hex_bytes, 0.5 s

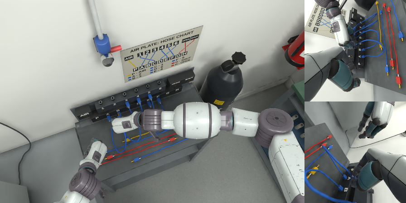R -126 1135 398, -23 81 54, -94 -5 -34, 2, tips 23 42 153, 25 72 155, 9 56 79. L -246 1102 247, -50 80 33, -50 5 -87, 6, tips 22 -39 153, 24 -77 154, 9 -54 93. Base. Camera 2059, 2 92 40, 100 -2 0

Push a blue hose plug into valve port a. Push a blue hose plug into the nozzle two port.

6EB80A91D800800800FF57FD8207E680A7D67E88008007F28008008007FE8087F5F22800800800800800800800800800800800800
